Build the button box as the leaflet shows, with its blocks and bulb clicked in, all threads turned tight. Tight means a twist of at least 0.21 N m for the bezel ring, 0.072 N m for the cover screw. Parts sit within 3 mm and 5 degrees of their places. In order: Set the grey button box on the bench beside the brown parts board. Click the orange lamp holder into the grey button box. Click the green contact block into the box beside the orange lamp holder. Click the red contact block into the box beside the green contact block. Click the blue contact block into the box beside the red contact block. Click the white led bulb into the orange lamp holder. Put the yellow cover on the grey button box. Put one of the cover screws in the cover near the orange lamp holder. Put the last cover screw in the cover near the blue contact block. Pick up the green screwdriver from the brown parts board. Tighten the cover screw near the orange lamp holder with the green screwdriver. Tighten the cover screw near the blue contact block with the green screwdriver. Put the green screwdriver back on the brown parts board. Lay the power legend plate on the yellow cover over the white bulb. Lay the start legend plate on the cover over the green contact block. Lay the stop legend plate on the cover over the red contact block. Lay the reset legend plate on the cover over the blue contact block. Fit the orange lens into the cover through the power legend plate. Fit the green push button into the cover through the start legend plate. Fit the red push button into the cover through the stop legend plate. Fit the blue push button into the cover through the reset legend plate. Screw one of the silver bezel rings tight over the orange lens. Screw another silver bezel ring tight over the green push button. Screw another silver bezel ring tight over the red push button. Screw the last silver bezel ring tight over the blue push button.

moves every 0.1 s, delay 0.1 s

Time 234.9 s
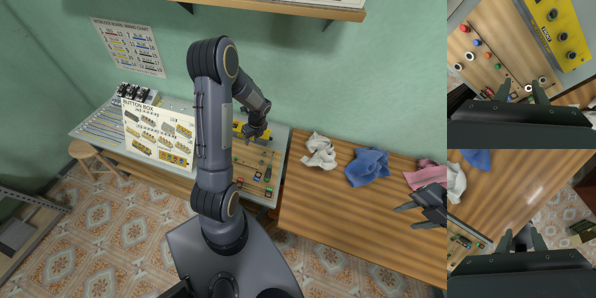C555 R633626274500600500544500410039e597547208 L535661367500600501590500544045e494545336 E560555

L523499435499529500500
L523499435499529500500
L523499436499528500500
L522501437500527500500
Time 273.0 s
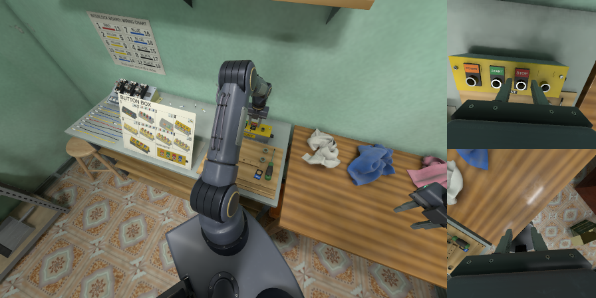C555 R633626274500600500544500410039e597547207 L543667406500600500594500467040e509564352 E560555

L500464468500482500500
L500476452500472500500
L501488441500465500500
L500495437500462500500
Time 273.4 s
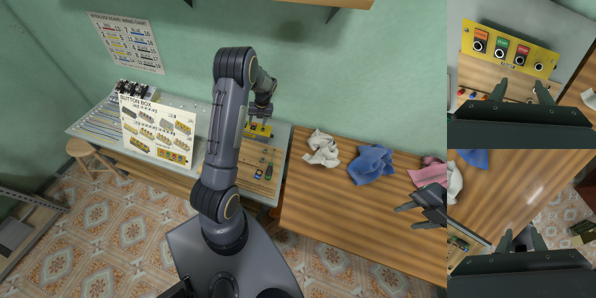C555 R633626274500600500544500410039e597547207 L543655392500600500600500496065e506552342 E560555

L500499436500462500500
L500500437500462500500
L500499437499462500500
L500500436499461500500
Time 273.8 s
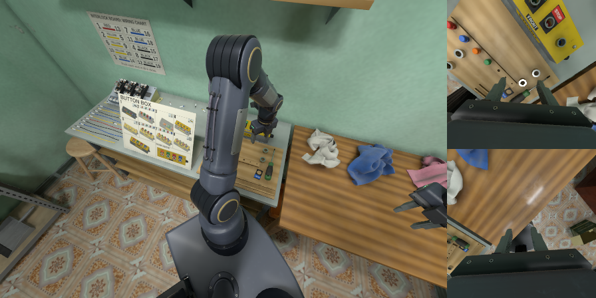C555 R633626274500600500544500410039e597547207 L543655370500600501591499542066e504541329 E560555

L500504440499463500500
L500510446500467500500
L500520459500475500500
L500529473500484500500
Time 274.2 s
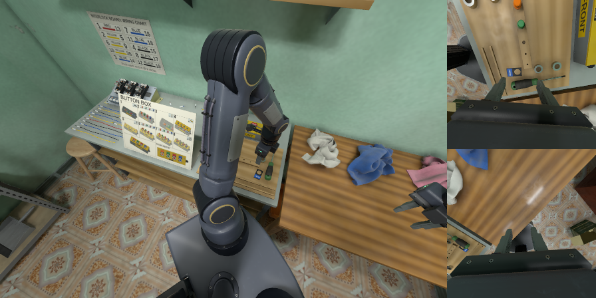C555 R634626274500600500544500410039e597547208 L544658343500600501555499584066e504536319 E560555

L499533488499492500500
L499533495
L499527499
L500520499500500500500
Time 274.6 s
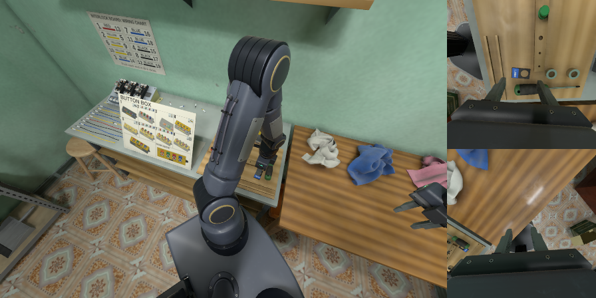C555 R633626274500600500544500410039e597547208 L543671338500600500546500589066e515540322 E560555

L500510499
hold
hold
hold
hold
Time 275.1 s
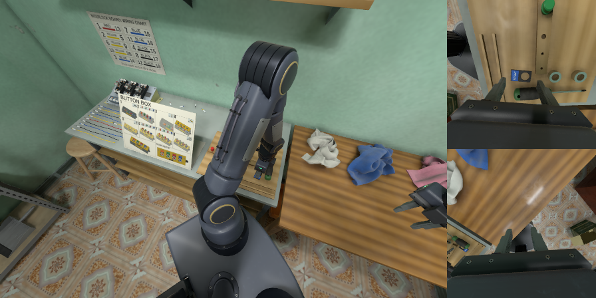C555 R633626274500600500544500410039e597547207 L544675338500600500546500589066e521543324 E560555

hold
L499500500
hold
L499500500
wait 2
L499500499500500500495
L499500498
L498500497
L498501496
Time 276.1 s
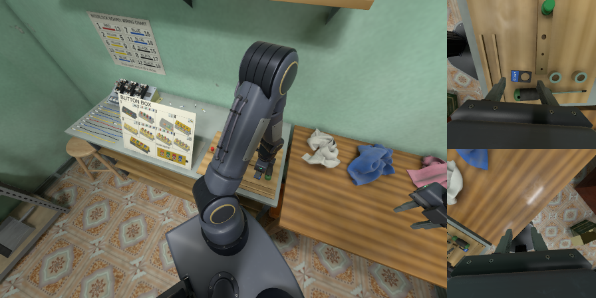C555 R633626274500600500544500410039e597547207 L543675338500600500546500589062e521543324 E560555

L498501496500500500495
L498501496
L498500497500500499495
L499501497
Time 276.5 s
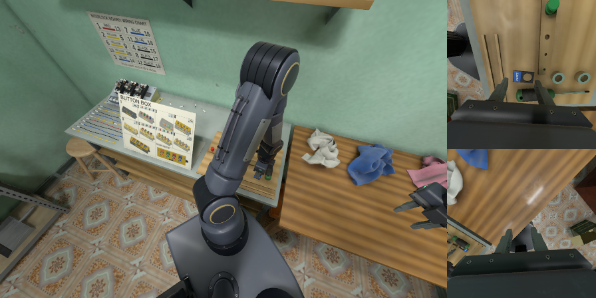C555 R633626274500600500544500410039e597547207 L543676337500600500546500589051e521543324 E560555

L499505498500500500495
L499510498
L500512500500500500495
L499513500
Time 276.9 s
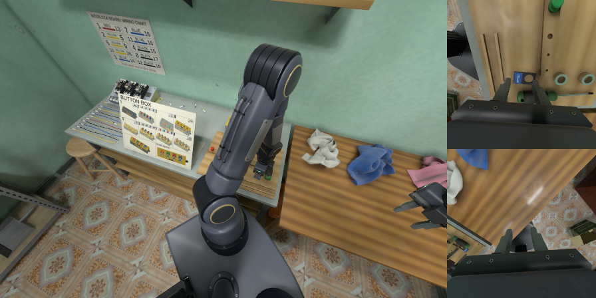C555 R633626274500600500544500410039e597547208 L543678336500600500546500589046e524544325 E560555

L499513500500500500495
L500511499
L500506499501500500495
hold
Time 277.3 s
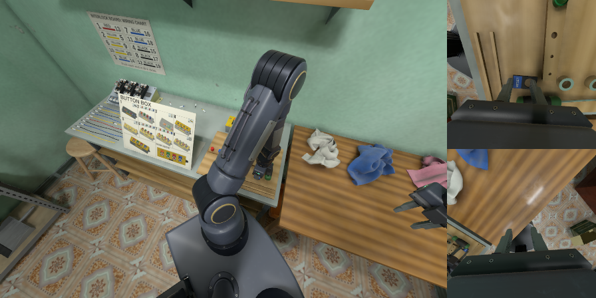C555 R633626274500600500544500410039e597547207 L543684336500600500546500589031e528549328 E560555

L499499499500500499495
hold
L499499500500500500495
L500499499
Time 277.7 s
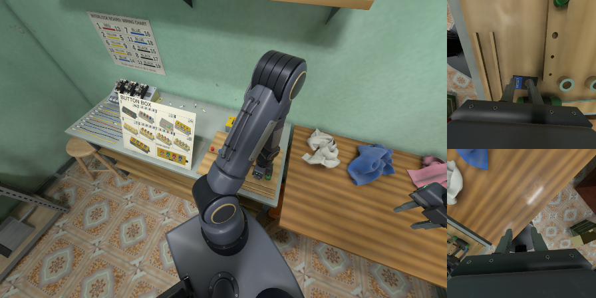C555 R633626274500600500544500410039e597547207 L542684336500600500546500589021e528549328 E560555

L500499499500500500495
hold
L499500500500500500495
hold
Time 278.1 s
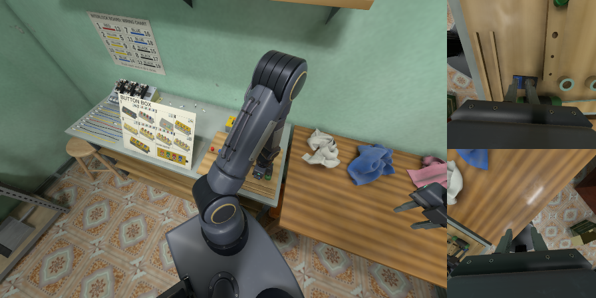C555 R633626274500600500544500410039e597547207 L543684336500600500546500589011e528549328 E560555

L499501500500500500497
L497501500
L494501500500500500497
L492501500
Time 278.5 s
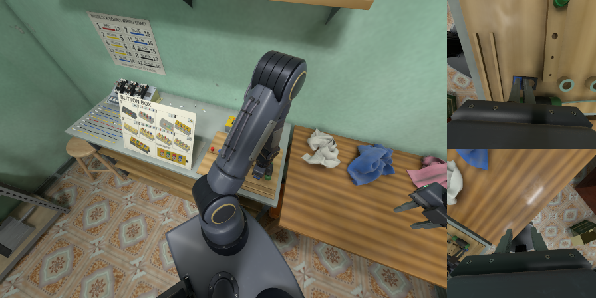C555 R633626274500600500544500410039e597547208 L542684337500600500546500589000e528549328 E560555

L492501500
L492501501
L493501501
L495501500
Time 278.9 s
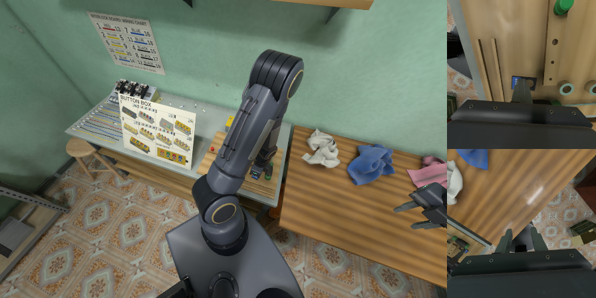C555 R633626274500600500544500410039e597547208 L539684337500600500546500589000e527549329 E560555

hold
hold
L499496499
L498492499
L498486499
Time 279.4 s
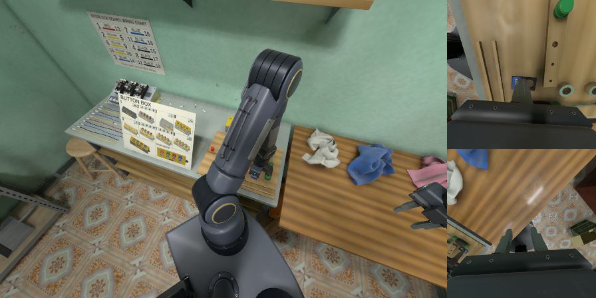C555 R633626274500600500544500410039e597547207 L539684337500600500546500589000e526548329 E560555

L498481499500501500500
L500474500500510500500
L501472501500521500500
L501477501500530500500
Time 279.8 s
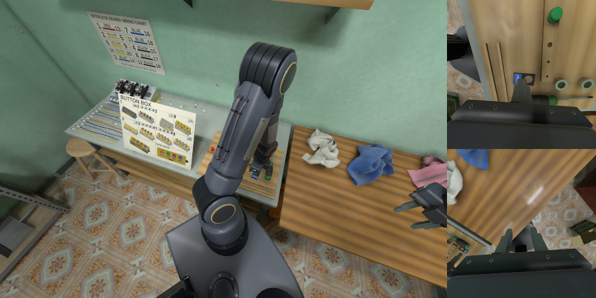C555 R633626274500600500544500410039e597547207 L539677337500600500550500587000e519543325 E560555

L501487501500535500540
L501495501500537500540
L501498502500538500540
L501499502500540500538
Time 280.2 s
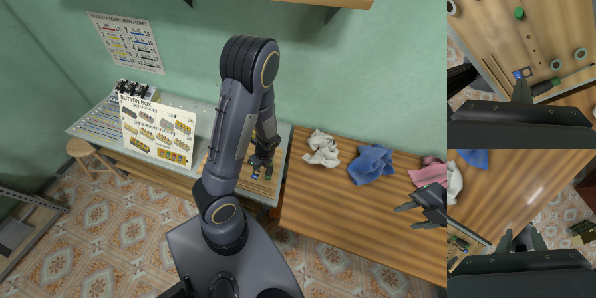C555 R633626274500600500544500410039e597547208 L539670338500600500584500555006e511540324 E560555

L501499501500540500500
L501500501500539500500
L500501501500538500500
L500504501500536500500
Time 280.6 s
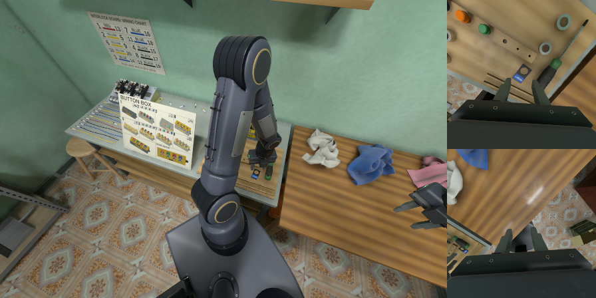C555 R633626274500600500544500410039e597547208 L540670339500600500600500501044e508541327 E560555

L501506501500531500500
L501510500500522499500
L500512500500513499500e506509511
L499508499e505506508
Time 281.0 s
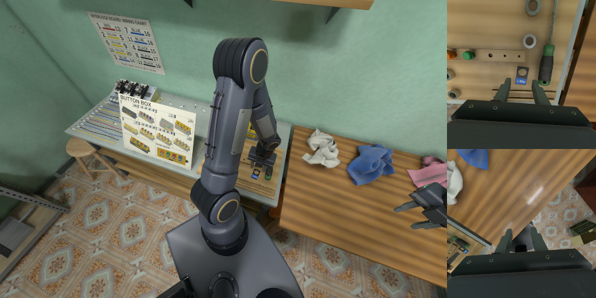C555 R633626274500600500544500410039e597547207 L541673339500600500591500458044e508543331 E560555

Le503503503
hold
hold
hold
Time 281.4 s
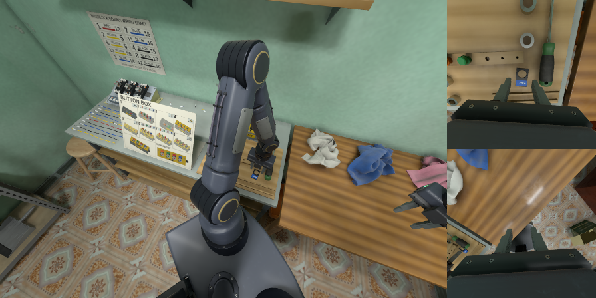C555 R633626274500600500544500410039e597547207 L540675339500600500589500454044e509545333 E560555

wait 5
L500505498
L500511497
L500517497
L499519499
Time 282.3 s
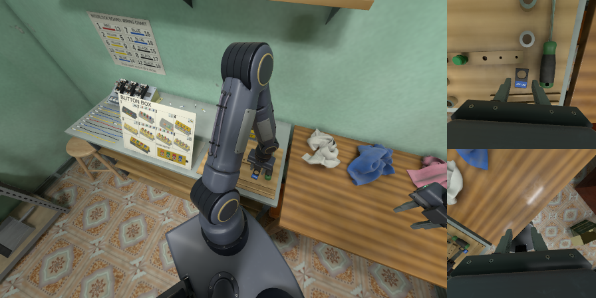C555 R633626274500600500544500410039e597547207 L541678339500600500589500455044e512546334 E560555

L499518499
L499513500
L500507499
L500502499
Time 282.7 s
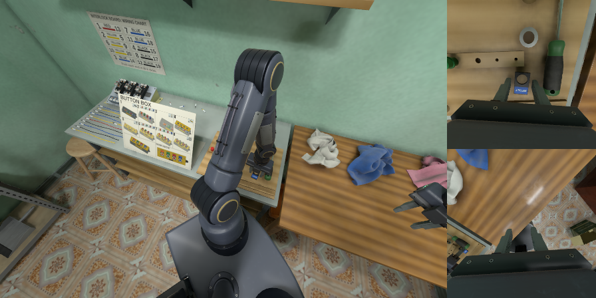C555 R633626274500600500544500410039e597547207 L540685339500600500589500455044e519550336 E560555

hold
L499499499500500500495
hold
hold
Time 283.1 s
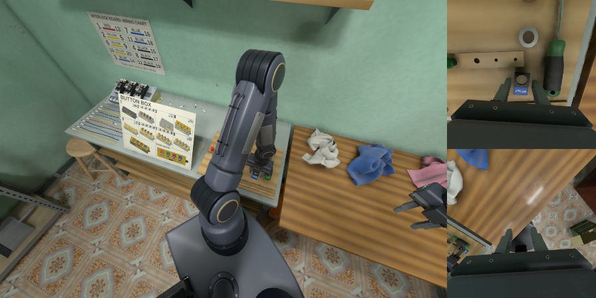C555 R633626274500600500544500410039e597547207 L540685339500600500589500455043e520551336 E560555

L499499500500500500495
hold
L500500500500500500495
L500500499
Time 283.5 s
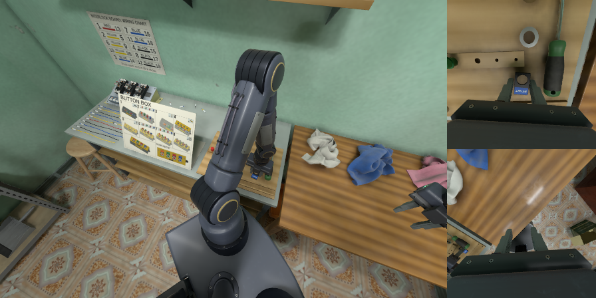C555 R633626274500600500544500410039e597547207 L540685339500600500589500455034e520551336 E560555

L500500499500500500495
hold
L500500499500500500495
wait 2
L499491499
L499480499
